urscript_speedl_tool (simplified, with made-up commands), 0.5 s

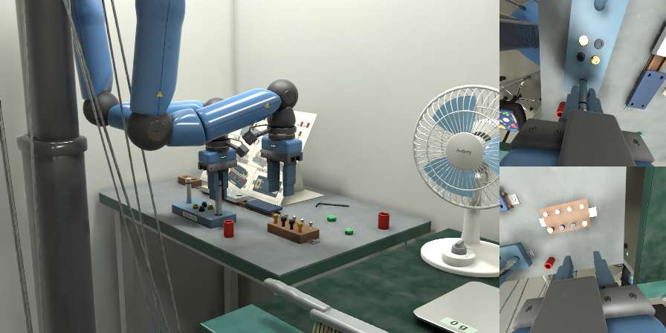R 74 369 1352, 0 100 0, 64 0 -77, 41. L -87 429 1514, 0 100 0, 77 0 64, 18. Base. Camera 511, 0 23 97, 100 0 0

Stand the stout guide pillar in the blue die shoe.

right: speedl(in_tool([0.000, 0.000, 0.000, 0.00, 0.00, 0.00]), a=5)
right: rq_move(145)
left: speedl(in_tool([0.000, 0.000, 0.022, 0.00, 0.00, 0.00]), a=5)
left: rq_move(255)
set_base([0.000, 0.000, 0.000])
